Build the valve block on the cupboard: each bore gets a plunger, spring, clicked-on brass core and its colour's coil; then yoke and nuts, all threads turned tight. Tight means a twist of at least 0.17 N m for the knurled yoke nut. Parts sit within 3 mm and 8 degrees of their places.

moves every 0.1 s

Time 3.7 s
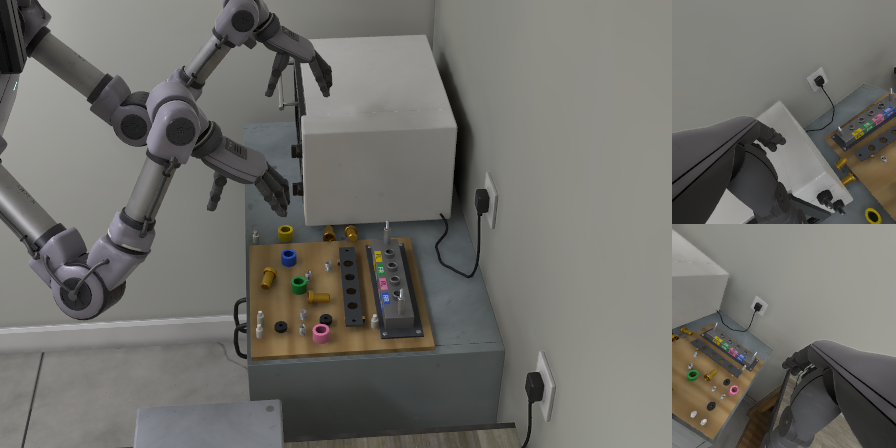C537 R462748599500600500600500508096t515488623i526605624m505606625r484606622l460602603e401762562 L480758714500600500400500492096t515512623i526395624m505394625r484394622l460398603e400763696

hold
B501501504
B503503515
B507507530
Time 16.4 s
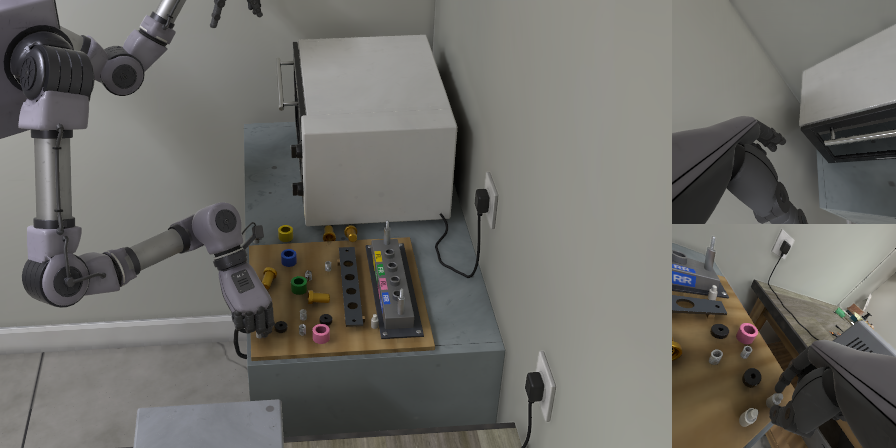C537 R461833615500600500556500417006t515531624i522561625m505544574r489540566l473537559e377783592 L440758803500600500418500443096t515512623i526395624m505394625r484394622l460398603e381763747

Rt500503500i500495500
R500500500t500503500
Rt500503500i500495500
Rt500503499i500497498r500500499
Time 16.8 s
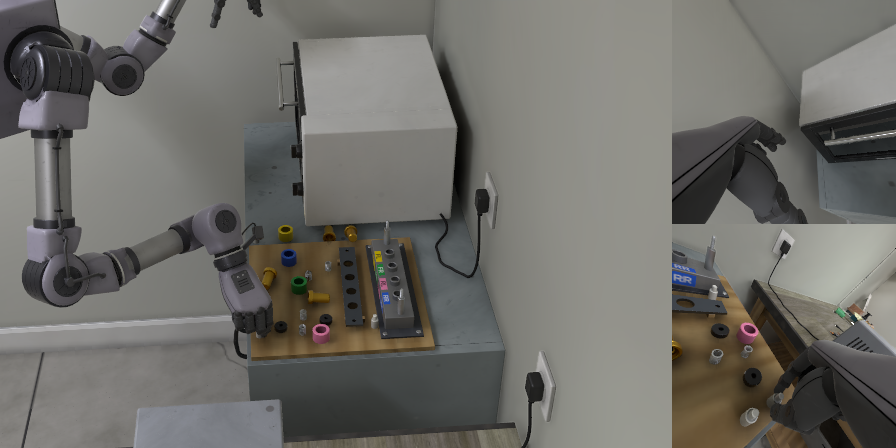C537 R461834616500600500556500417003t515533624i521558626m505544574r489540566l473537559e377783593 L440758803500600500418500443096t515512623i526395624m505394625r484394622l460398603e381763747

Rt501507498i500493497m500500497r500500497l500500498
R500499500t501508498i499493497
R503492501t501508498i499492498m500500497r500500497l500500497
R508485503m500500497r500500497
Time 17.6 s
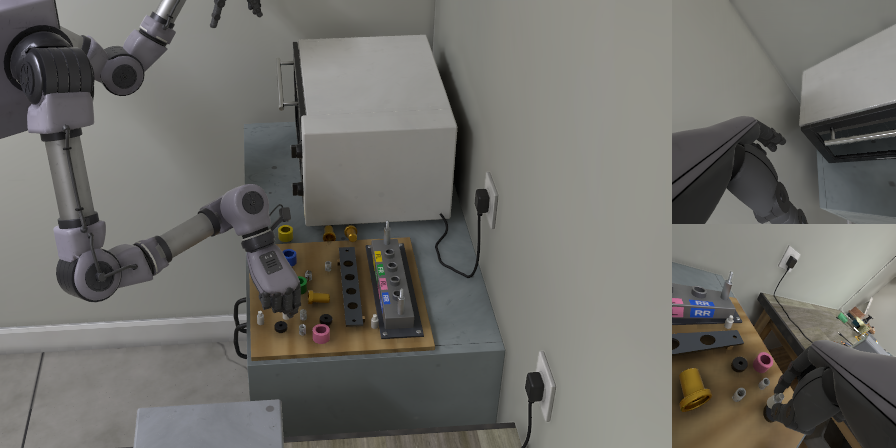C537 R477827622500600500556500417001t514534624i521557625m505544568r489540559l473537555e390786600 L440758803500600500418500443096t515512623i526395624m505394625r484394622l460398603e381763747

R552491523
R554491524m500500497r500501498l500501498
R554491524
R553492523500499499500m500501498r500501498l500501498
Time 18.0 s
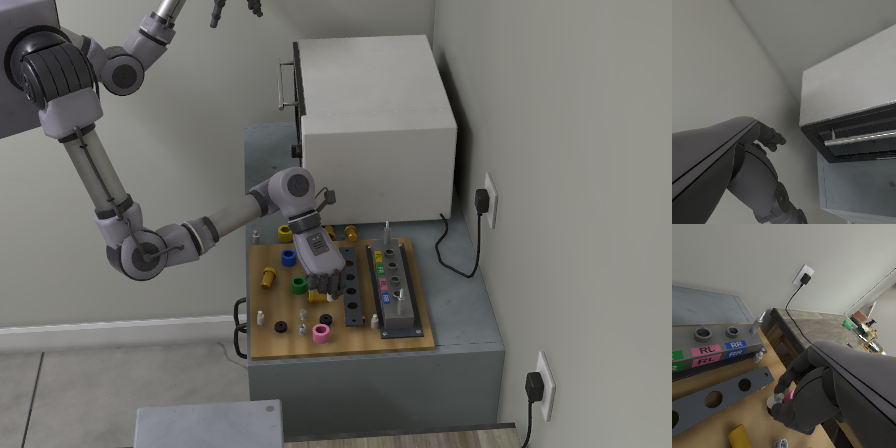C537 R499823632500600500556500417001t514534624i521557625m505544564r488541557l473538553e408788617 L440758803500600500418500443096t515512623i526395624m505394625r484394622l460398603e381763747

R553492524
R554491524
R549492522t503508498m500500499r500501500l500501499
R544494519
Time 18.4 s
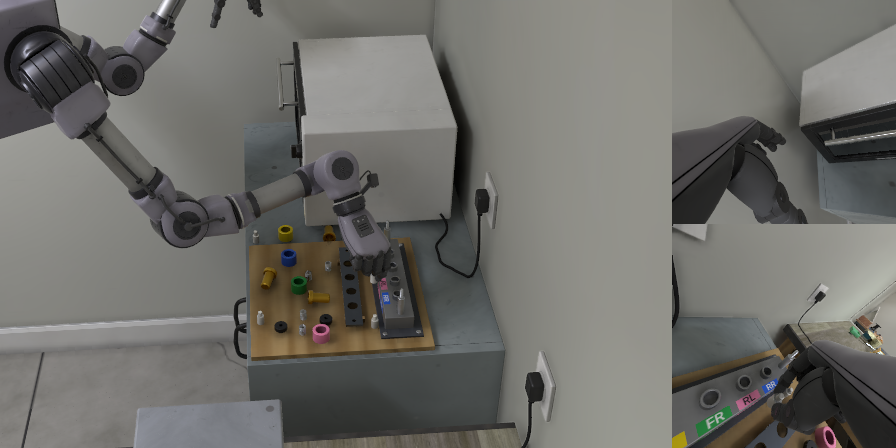C537 R518820640500600500557500418002t514534624i521557625m505545563r488542556l473539551e426782634 L440758803500600500418500443096t515512623i526395624m505394625r484394622l460398603e381763747

R533499514
R523503511
R511505506
hold
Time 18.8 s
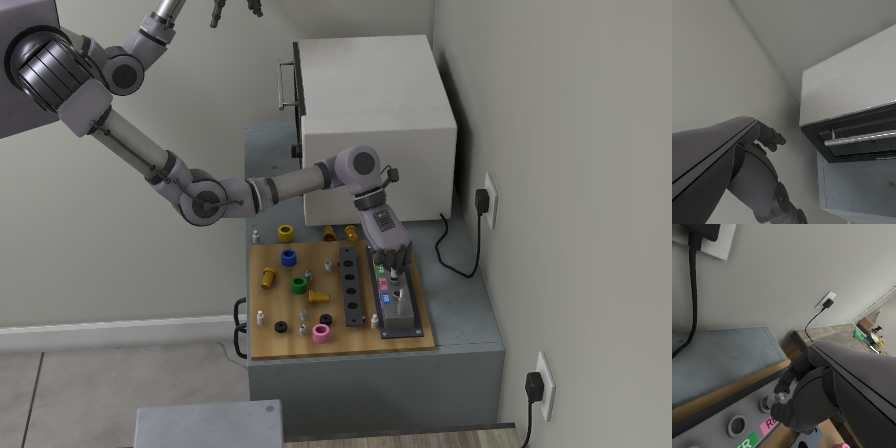C537 R528820645500600500557500418002t515534624i521557625m505545563r488543556l472539551e434775643 L440758803500600500418500443096t515512623i526395624m505394625r484394622l460398603e381763747

R500501499500500500500
hold
hold
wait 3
R500500499
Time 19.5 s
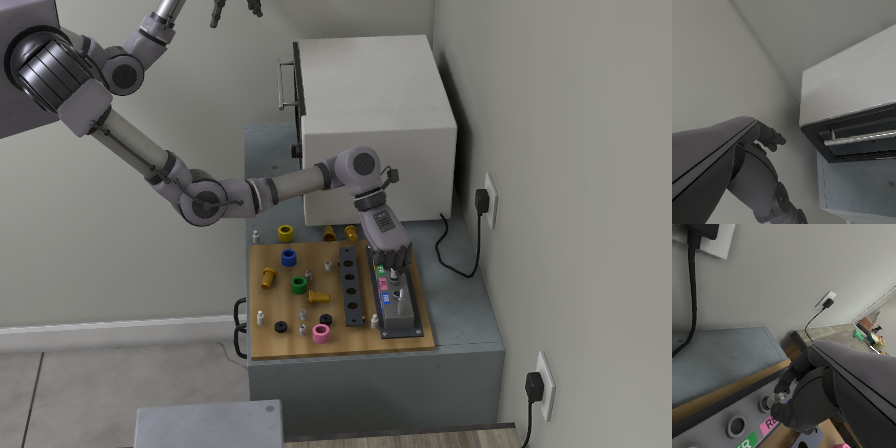C537 R528820645500600500557500418002t515534624i521557625m505545563r488543556l472539551e435775643 L440758803500600500418500443096t515512623i526395624m505394625r484394622l460398603e381763747

hold
hold
hold
R501501500
R501502501
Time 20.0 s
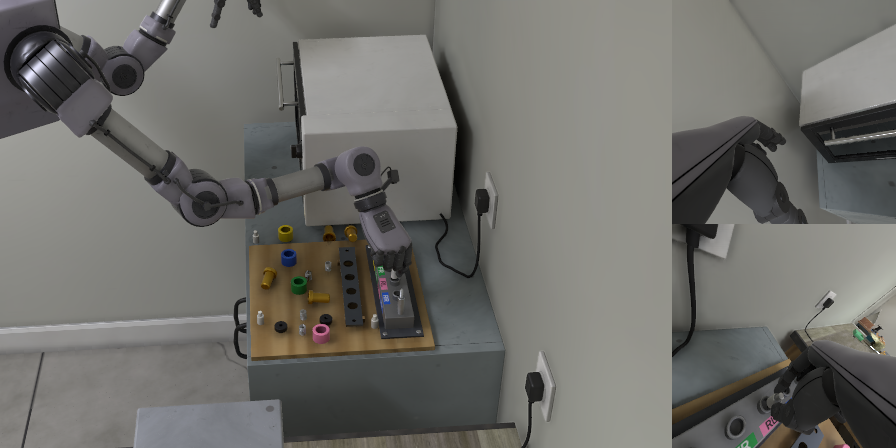C537 R528821644500600500557500418002t515534624i521557625m505545563r488543556l472539551e435775643 L440758803500600500418500443096t515512623i526395624m505394625r484394622l460398603e381763747

R501503501499500500500
R500504501
R500505500
R500506500
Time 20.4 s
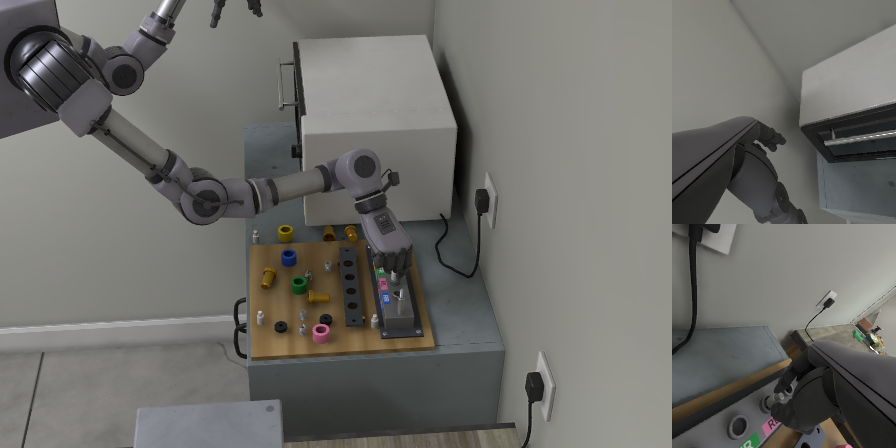C537 R528822645500600499557499418002t515534624i521557625m505545563r488543556l472539551e435775644 L440758803500600500418500443096t515512623i526395624m505394625r484394622l460398603e381763747

R500506501
R500506501
R500505500
R500502500
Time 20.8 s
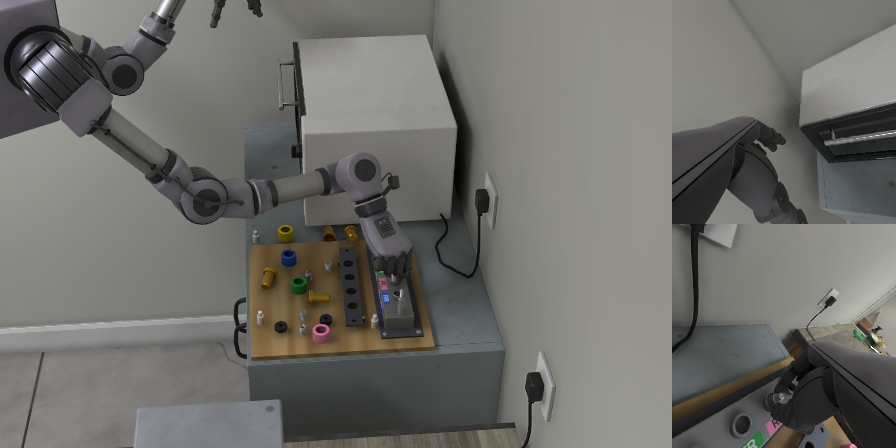C537 R528824645500600499557499418002t515534624i521557625m505545563r488543556l472539551e435775644 L440758803500600500418500443096t515512623i526395624m505394625r484394622l460398603e381763747

hold
hold
R500501500t501504499i499496499
R500502500t499500500i500499500
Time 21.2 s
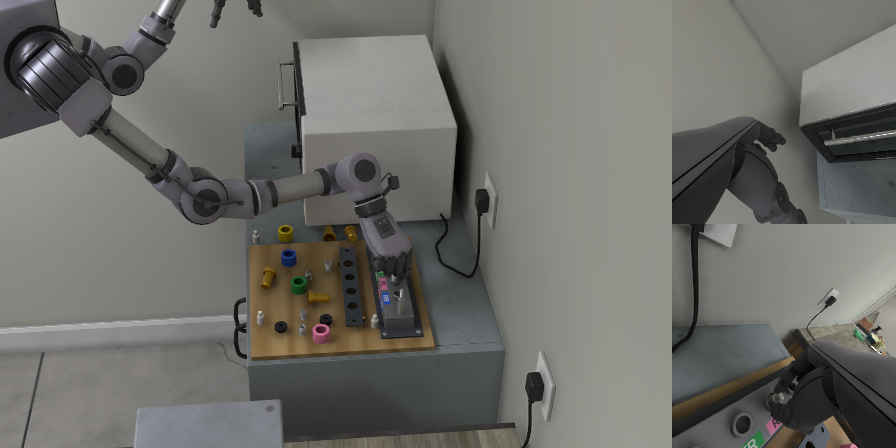C537 R528825645500600499557499418002t515534624i521558626m505545563r488543556l472539551e435775644 L440758803500600500418500443096t515512623i526395624m505394625r484394622l460398603e381763747

Rt500499500i500501500
hold
Rt501499500i500501500
Rt500499500i500501500
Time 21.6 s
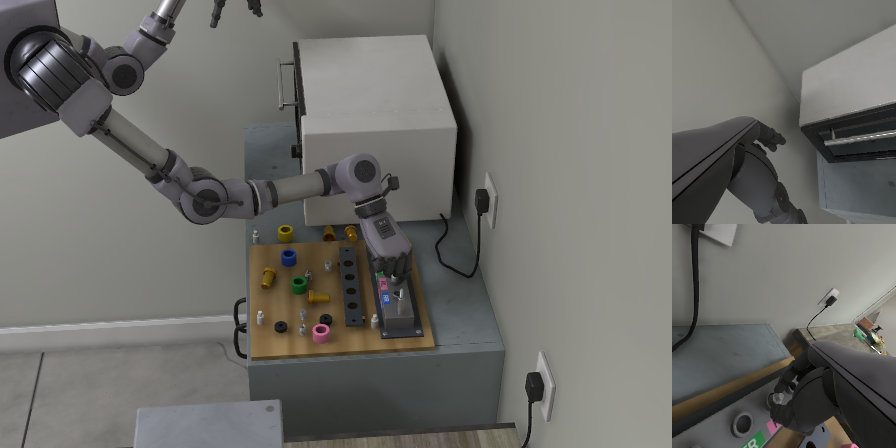C537 R528825645500600499557499418005t515532624i521559626m505545563r488543556l472539551e435775644 L440758803500600500418500443096t515512623i526395624m505394625r484394622l460398603e381763747

Rt500498500i500502500
Ri500503500
Rt500499500i500502500
R500499500i500502500m500499505r500498504l500499504
R500493500t500498500i500503500m500498507r500499505l501498505
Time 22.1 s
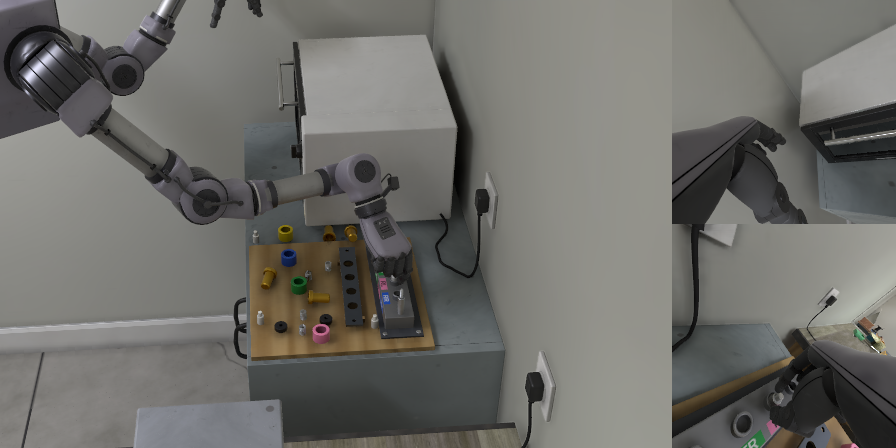C537 R528825645500600499557499418007t515530624i522562626m505544564r488543557l472539551e435775644 L440758803500600500418500443096t515512623i526395624m505394625r484394622l460398603e381763747

R499486498m500499509r500499505l501498505
R496482491500503500500m500500506r500499505l500499505
R491482481500506500500m500501504r500499505
R487484471500510500500r500499504
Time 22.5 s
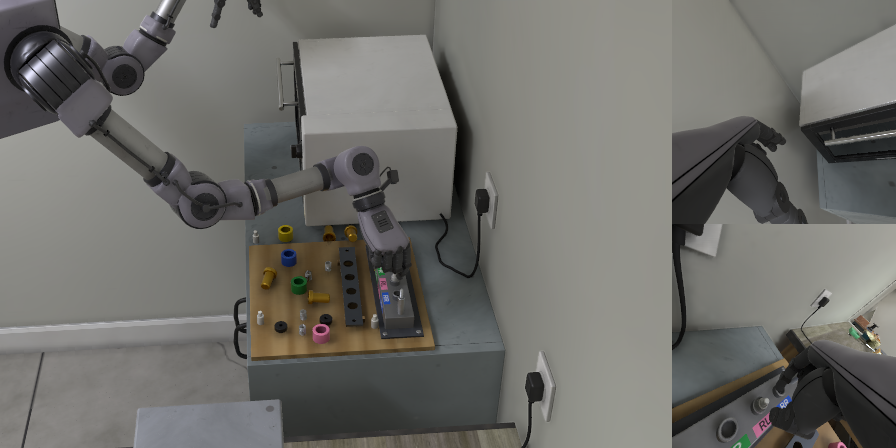C537 R527818641500600499553499415010t515528624i522564626m505543573r489541564l473537558e434776640 L440758803500600500418500443096t515512623i526395624m505394625r484394622l460398603e381763747

R484490466501513500500
R482498463501514500500m500500501l500500501
R483507464500515501500
R487517473500513501500
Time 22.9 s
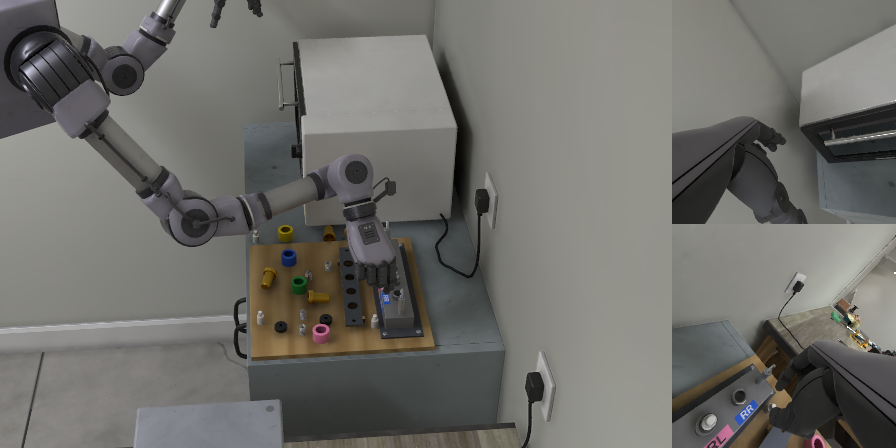C537 R520817627500600500537500407010t515528624i522564626m505544574r489540566l473537559e431778629 L440758803500600500418500443096t515512623i526395624m505394625r484394622l460398603e381763747

R492524485500511500500
R496524493500507500500
R498520497500504500500
R500511499
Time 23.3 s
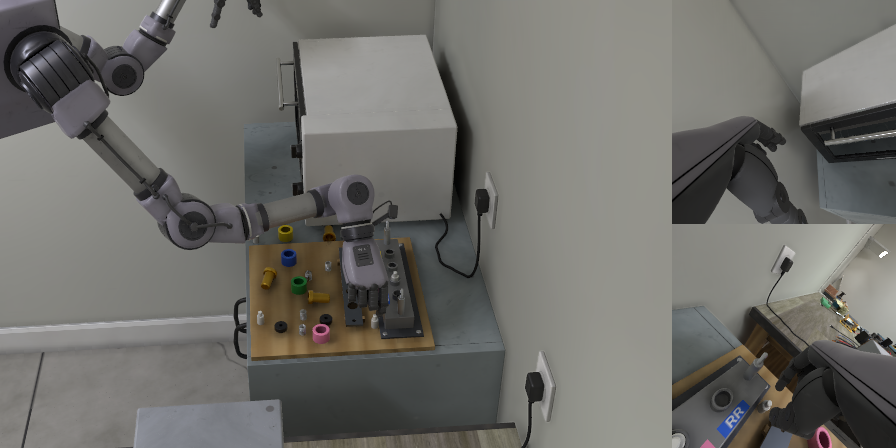C537 R517825623500600500526500403010t515528624i522564626m505544574r489540566l473537560e430778628 L440758803500600500418500443096t515512623i526395624m505394625r484394622l460398603e381763747

hold
hold
hold
hold
R500504501
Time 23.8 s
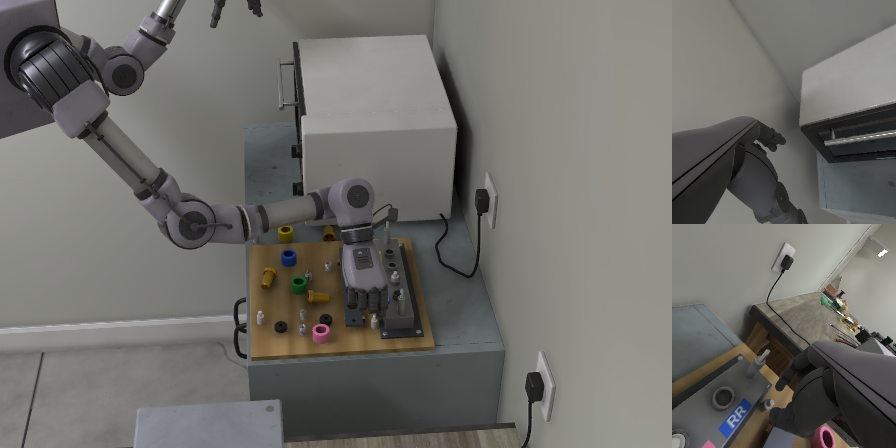C537 R517827623500600500525500403010t515528624i522564626m505544574r489540566l473537560e430778628 L440758803500600500418500443096t515512623i526395624m505394625r484394622l460398603e381763747

R500509501499500501500
R500513501
R500513501500500500500t501502500i500498500
R500511500t500505500i499495500
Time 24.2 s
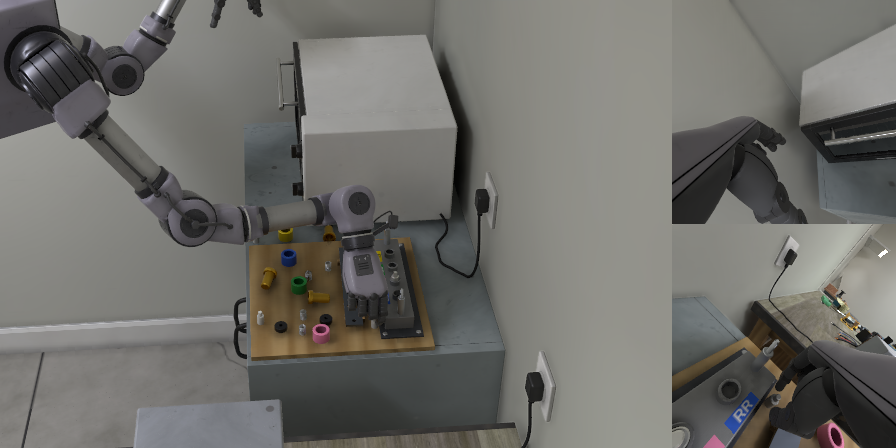C537 R517832623499600500525500403009t515529624i522563626m505544574r489540566l473537560e431778630 L440758803500600500418500443096t515512623i526395624m505394625r484394622l460398603e381763747

R500508500
R501504500t500505500i500495500
Rt500504500i499494500
Rt500502500
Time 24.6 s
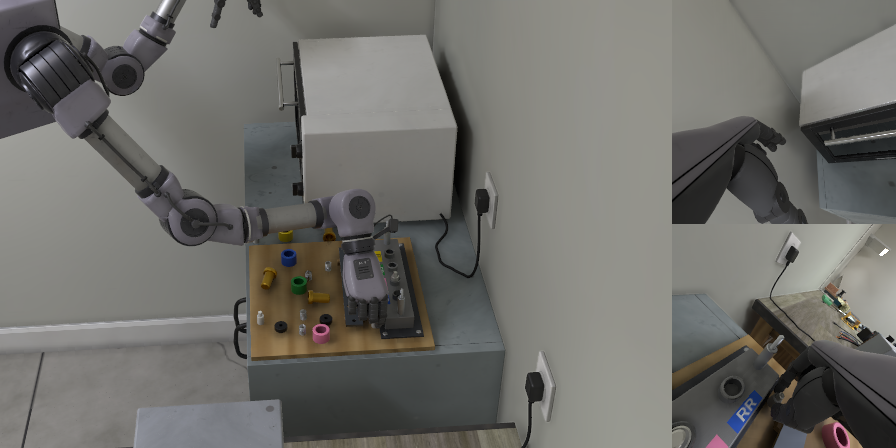C537 R518834623500600500525500403002t515533625i521558626m505544574r489540566l473537560e431778631 L440758803500600500418500443096t515512623i526395624m505394625r484394622l460398603e381763747

Rt501503499i500496498
Rt501508497i499493496m500500497r500500497l500500498
Rt502510497
R500499500i499492497m500500497r500500497l500500497
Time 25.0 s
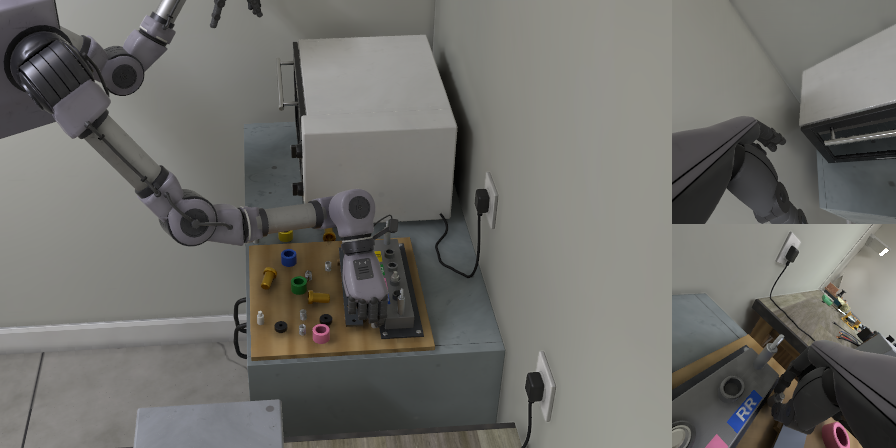C537 R518834623500600500525500403001t514534624i521558625m505544572r489540564l473537558e431778631 L440758803500600500418500443096t515512623i526395624m505394625r484394622l460398603e381763747

R500491500m500500497r500500497
R501482501m500500497l500500498
R504470504i499491497m500500497r500500497l500500498
R509463508
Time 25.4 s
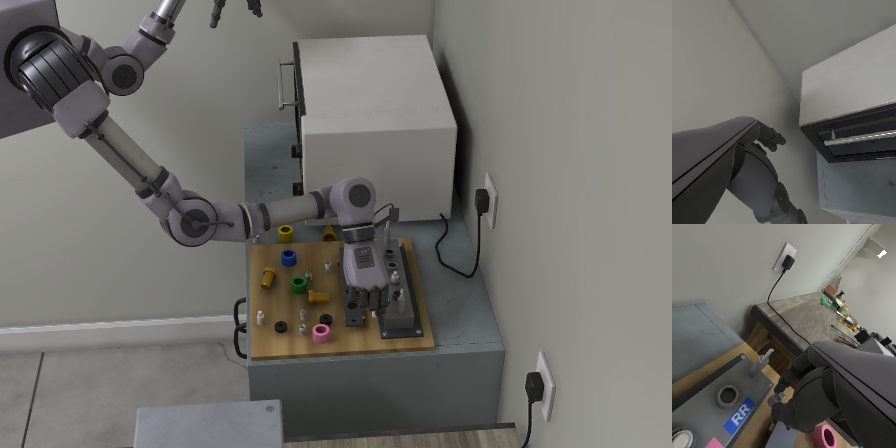C537 R518825624500600500525500403001t514535624i521558625m505544568r489540560l473537555e431778630 L440758803500600500418500443096t515512623i526395624m505394625r484394622l460398603e381763747

R517457516m500500497r500501497l500500498
R523462522
R524481524m500500497r500501498l500501498
R518505519
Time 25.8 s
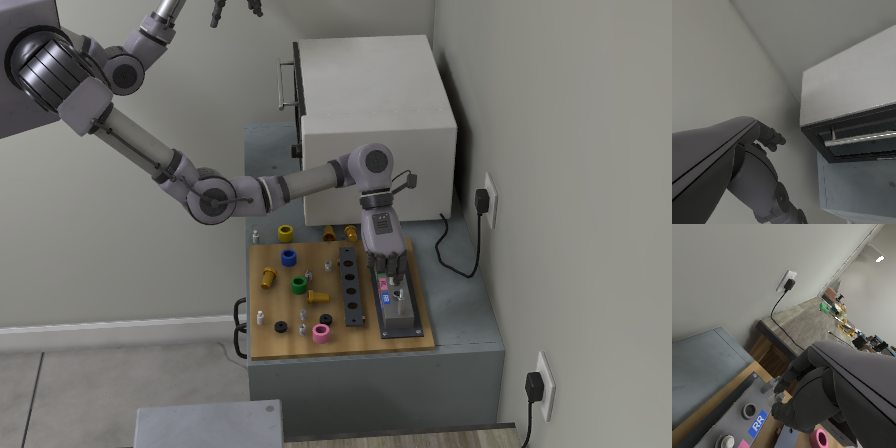C537 R527814632499600500525500403001t514535624i521558625m505544565r488541557l473538553e440771638 L440758803500600500418500443096t515512623i526395624m505394625r484394622l460398603e381763747

R509519511m500501498r500501498l500501498
R504520504
R501514500500500499500
R500506500m500501499r500501500l500501499
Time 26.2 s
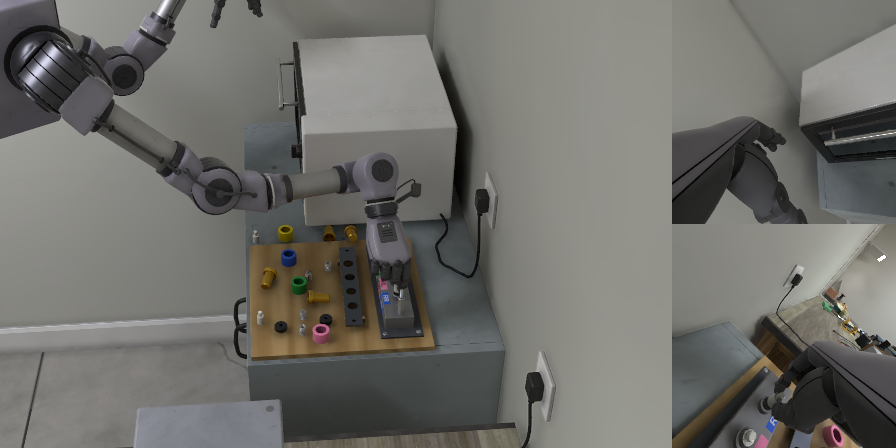C537 R529821634500600500525500403001t514535624i521558625m505545563r488542556l473538552e442769643 L440758803500600500418500443096t515512623i526395624m505394625r484394622l460398603e381763747

hold
hold
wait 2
R500501500500500501500
R501502501499500501500
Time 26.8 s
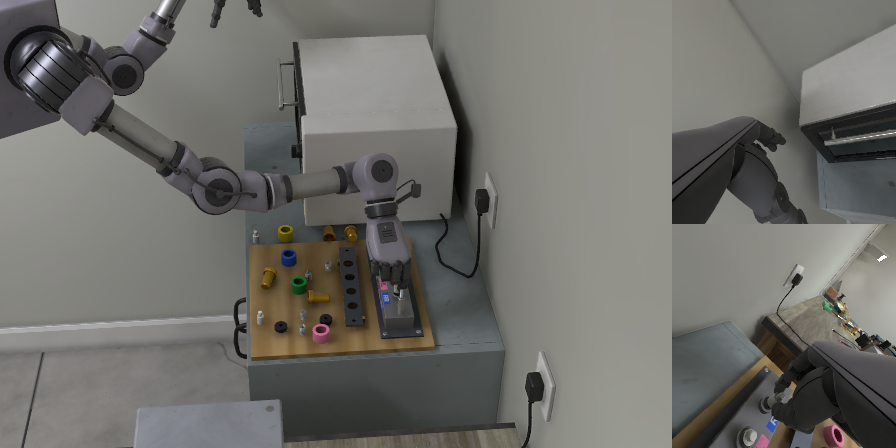C537 R529821634499600500525500403002t514535624i521558625m505545563r488543556l472539551e442769643 L440758803500600500418500443096t515512623i526395624m505394625r484394622l460398603e381763747

R501503501
R501505501
R500506500
R500505500
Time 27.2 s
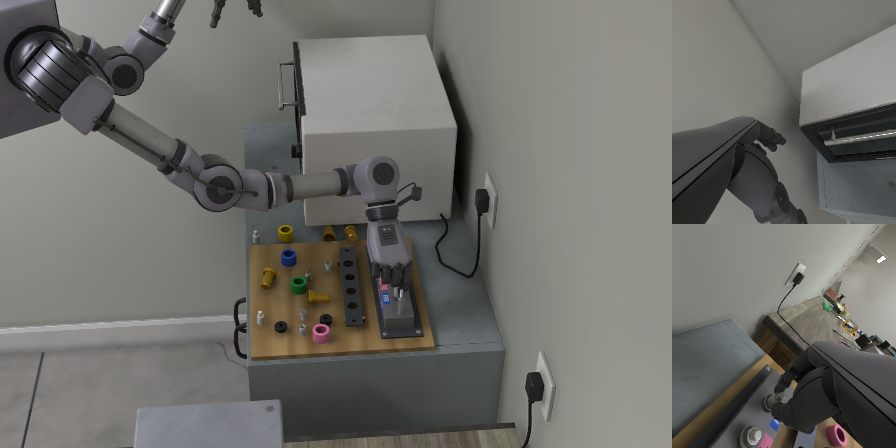C537 R529823634499600499525499403002t514535624i521558625m505545563r488543556l472539551e442768645 L440758803500600500418500443096t515512623i526395624m505394625r484394622l460398603e381763747

R500505500
R500505500
hold
R500501500
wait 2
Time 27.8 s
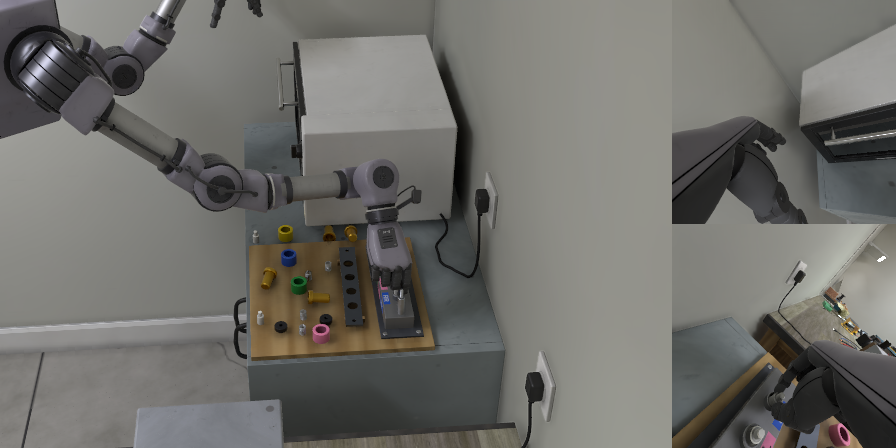C537 R529824634499600499525499403002t514535624i521558625m505545563r488543556l472539551e442768645 L440758803500600500418500443096t515512623i526395624m505394625r484394622l460398603e381763747

R500501500t501504499i500496499
R500502500t499500500i500499500
Rt500499500i500501500
Rt500499500
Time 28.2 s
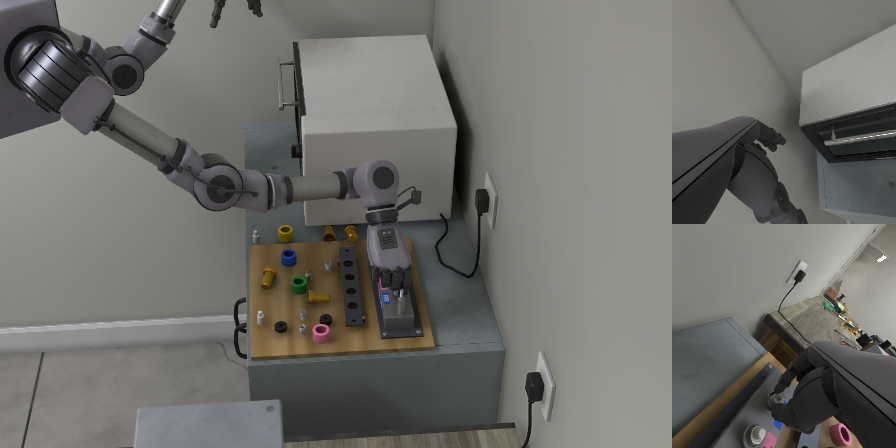C537 R529825634499600499525499403003t514533624i521559626m505545563r488543556l472539551e442768645 L440758803500600500418500443096t515512623i526395624m505394625r484394622l460398603e381763747

Rt501499500i500501500
Rt500499500i500501500
Rt500498500i500503500
hold
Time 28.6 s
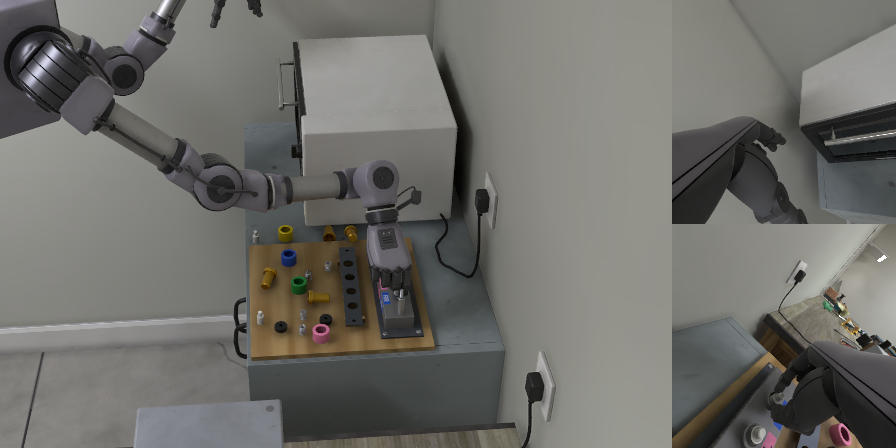C537 R529825634499600499525499403006t514532624i522560626m505545563r488543556l472539551e442768645 L440758803500600500418500443096t515512623i526395624m505394625r484394622l460398603e381763747

R500499500t500500499i500501500
R500491500t500497500i500503500m500499504r500498504l500499503
R496484499t501497500m500498507r500499505l500499504
R482485497500498500500m500498507r500499505l500499506
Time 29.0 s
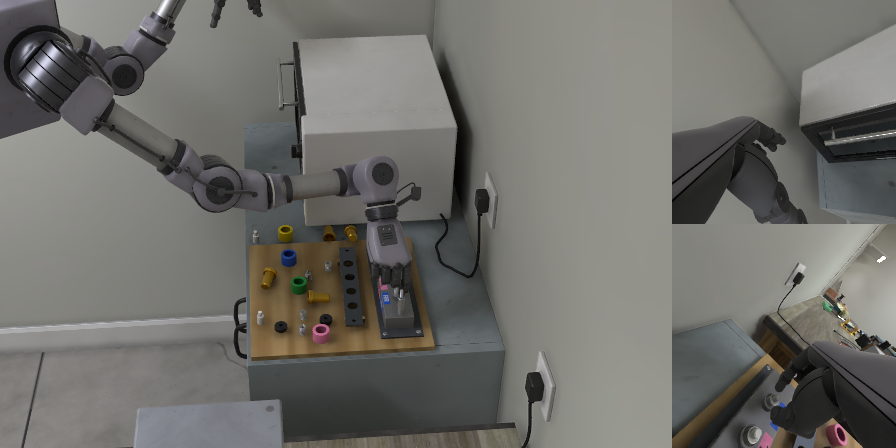C537 R529822634499600499525499403009t514529624i522564626m505544566r488542559l473538553e442769644 L440758803500600500418500443096t515512623i526395624m505394625r484394622l460398603e381763747

R465492495500495500500m500499507r500499505l500499505
R451500493500491501500r500499505l500499504
R445503492500487501500m500500503r500499504
R444505492500486500500
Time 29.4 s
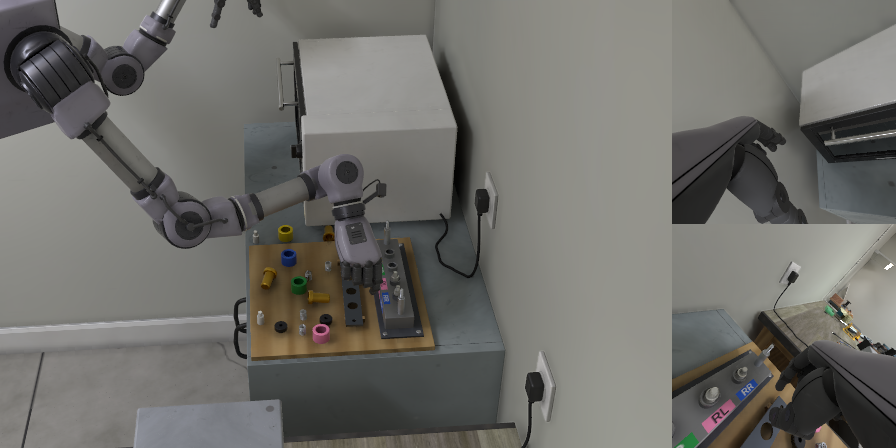C537 R511820632499600499537499407010t515528624i522565626m505543573r489541565l473537559e425782630 L440758803500600500418500443096t515512623i526395624m505394625r484394622l460398603e381763747

R444506492501486500500m500500501l500500501
R444506492501485501500
R445506492501485501500
R444507492500485500500
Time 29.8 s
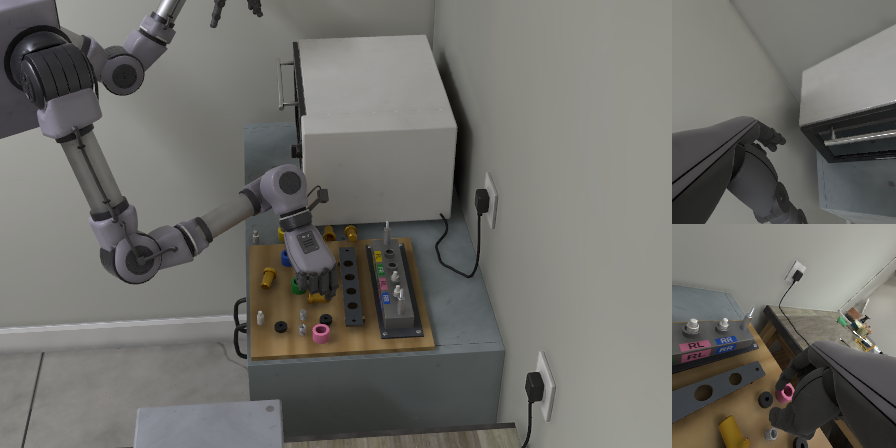C537 R489822629500600499555500416010t515528624i522565626m505543574r489540566l473537560e403788613 L440758803500600500418500443096t515512623i526395624m505394625r484394622l460398603e381763747

R445507492501486500500
R449507493501488501500
R456507494500491501500
R465508496500494500500
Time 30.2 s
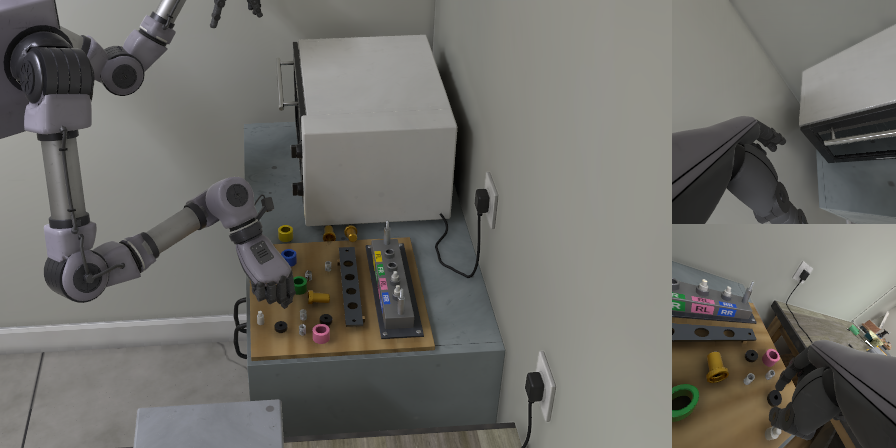C537 R468825626500600500568500427010t515528624i522565626m505543574r489540566l473537560e382787601 L440758803500600500418500443096t515512623i526395624m505394625r484394622l460398603e381763747

R476509497
R487506497
R496502499
hold
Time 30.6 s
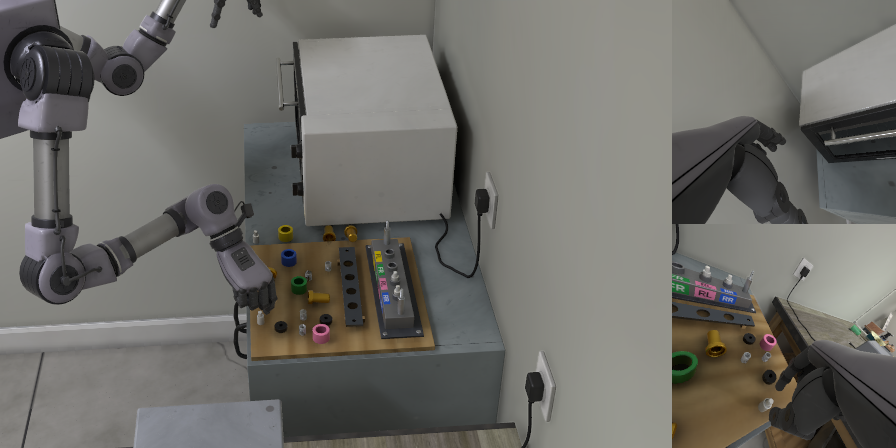C537 R461827625500600500570500429010t515528624i522565626m505543574r489540566l473537560e374786599 L440758803500600500418500443096t515512623i526395624m505394625r484394622l460398603e381763747

hold
hold
hold
R501505501500499500500
R501510501
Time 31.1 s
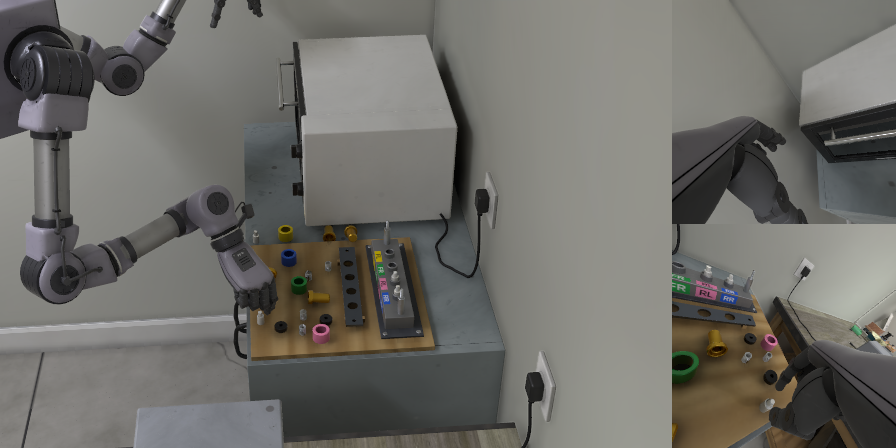C537 R462828625500600500571500429010t515528624i522565626m505543574r489540566l473537560e374786599 L440758803500600500418500443096t515512623i526395624m505394625r484394622l460398603e381763747

R500513501
R500513500500500501500t500501500i500498500
R500511500t500504500i500495500
R500508500
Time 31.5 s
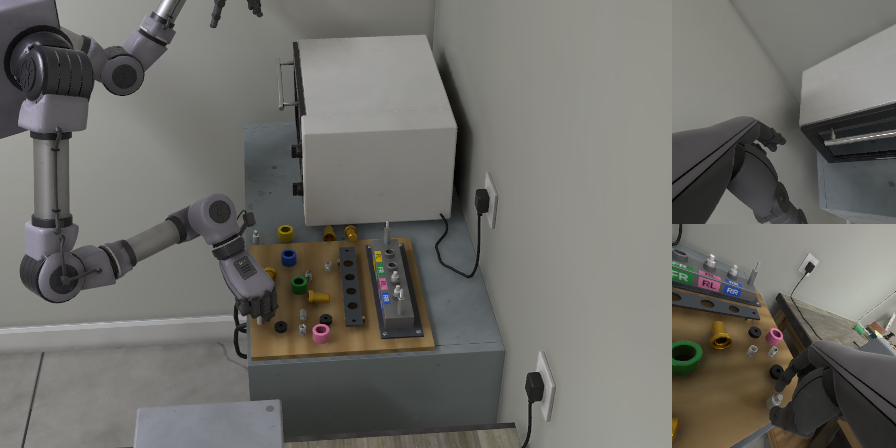C537 R462833625499600500571500429007t515530624i522562626m505543574r489540566l473537560e373787601 L440758803500600500418500443096t515512623i526395624m505394625r484394622l460398603e381763747

R500504500t500504500i500495500
R500502500t500504500i500495500
Ri500495500
Rt500501500i500498499
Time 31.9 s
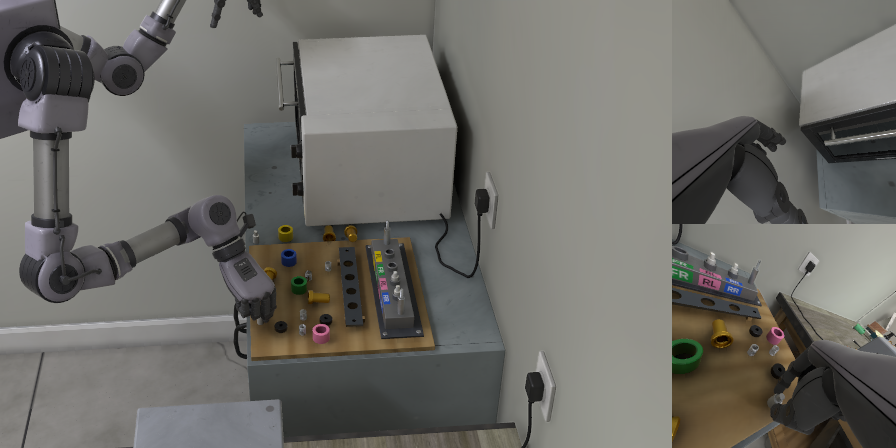C537 R462834625499600500571500429003t515533625i521558626m505543574r489540566l473537560e373787601 L440758803500600500418500443096t515512623i526395624m505394625r484394622l460398603e381763747

Rt501505498i500494497m500500499r500500499l500500499
Rt501508497i499492496m500500497r500500497l500500497
R501499500
R504492502t501508498m500500497r500500497
